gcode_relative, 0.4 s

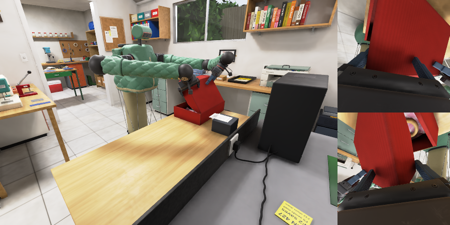R 829 -206 201, -31 68 -67, -58 -69 -43, 110. L 847 6 213, -42 -34 -84, 30 -93 23, 110. Base. Camera 1409 -1026 468, -63 67 -39, 73 68 -2

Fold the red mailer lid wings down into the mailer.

T1 G91 G1 X-1.0 Y0.0 Z-1.3 A0.2 B-0.3 C0.1 S109.9
T2 G91 G1 X-0.8 Y0.4 Z-0.4 A-0.3 B-0.1 C-0.2 S110.0
